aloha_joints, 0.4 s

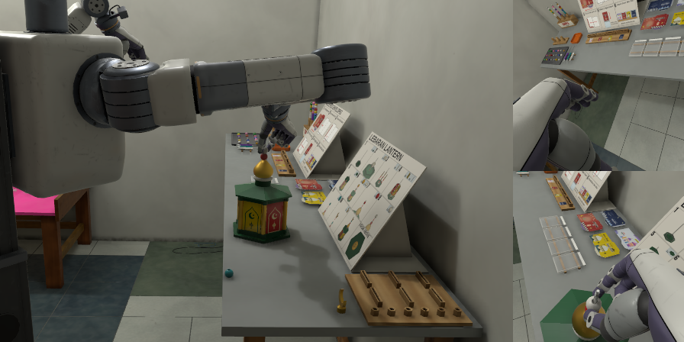R joints 101 44 -108 106 63 -42 87, 599 -80 236, 0 45 -89, 100 0 0, 7, tips 15 32 124, 15 63 125, 7 45 63, -10 43 56, -22 42 51. L joints 64 64 -24 112 71 -104 31, 502 368 404, 0 0 -100, -100 0 0, 96, tips 15 12 123, 21 -106 124, 4 -106 125, -13 -107 122, -28 -104 102. Torso joints 694. Base. Camera -420 -868 528, 75 60 -27, 63 -77 4
[1.124, 1.116, -0.412, 1.953, 1.231, -1.814, 0.539, 1.00, 0.015, 0.012, 0.123, 0.021, -0.106, 0.124, 0.004, -0.106, 0.125, -0.013, -0.107, 0.122, -0.028, -0.104, 0.102, 1.762, 0.761, -1.889, 1.857, 1.096, -0.728, 1.526, 0.07, 0.015, 0.032, 0.124, 0.015, 0.063, 0.125, 0.007, 0.045, 0.063, -0.010, 0.043, 0.056, -0.022, 0.042, 0.051, 0.694, 0.000, 0.000, 0.000]

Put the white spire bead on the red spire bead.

[1.125, 1.116, -0.412, 1.954, 1.231, -1.814, 0.539, 1.00, 0.015, 0.012, 0.123, 0.021, -0.106, 0.124, 0.004, -0.106, 0.125, -0.013, -0.107, 0.122, -0.028, -0.104, 0.102, 1.760, 0.761, -1.890, 1.858, 1.095, -0.728, 1.528, 0.15, 0.015, 0.027, 0.124, 0.015, 0.067, 0.125, 0.007, 0.045, 0.063, -0.010, 0.042, 0.056, -0.021, 0.041, 0.051, 0.694, 0.000, 0.000, 0.000]
